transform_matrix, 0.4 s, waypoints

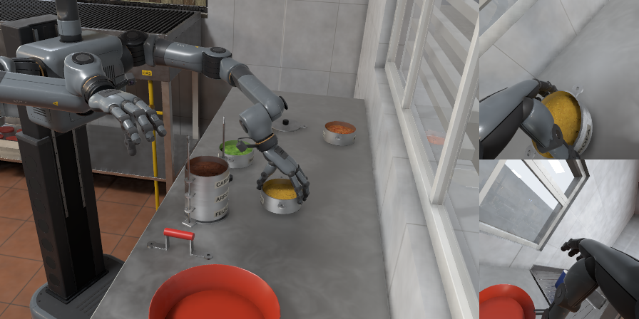R 649 -346 357, 58 -12 -80, 74 -33 59, 96, tips 17 -27 115, 31 120 115, 6 121 116, -19 121 112. L 731 101 49, -3 -1 -100, -99 -13 3, 96, tips 17 15 120, 30 -111 119, 6 -115 120, -18 -110 120. Base. Camera 1217 -935 764, -45 75 -47, 85 53 3
right matrix: 0.335 0.740 0.583 0.649 0.937 -0.328 -0.122 -0.346 0.101 0.587 -0.803 0.357; gripper: 0.096; thumb: 0.017 -0.027 0.115; index: 0.031 0.120 0.115; middle: 0.006 0.121 0.116; ring: -0.019 0.121 0.112
left matrix: 0.128 -0.991 -0.034 0.731 -0.992 -0.128 -0.007 0.101 0.002 0.035 -0.999 0.049; gripper: 0.096; thumb: 0.017 0.015 0.120; index: 0.030 -0.111 0.119; middle: 0.006 -0.115 0.120; ring: -0.018 -0.110 0.120
base: 0.000 0.000 0.000

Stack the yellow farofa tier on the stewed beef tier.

right matrix: 0.335 0.739 0.584 0.648 0.937 -0.328 -0.122 -0.346 0.101 0.588 -0.803 0.358; thumb: 0.017 -0.028 0.114; index: 0.031 0.120 0.114; ring: -0.020 0.121 0.112
left matrix: 0.078 -0.996 -0.035 0.720 -0.997 -0.078 -0.005 0.091 0.003 0.036 -0.999 0.127; thumb: 0.018 -0.021 0.124; index: 0.029 -0.091 0.125; middle: 0.006 -0.098 0.123; ring: -0.018 -0.103 0.121
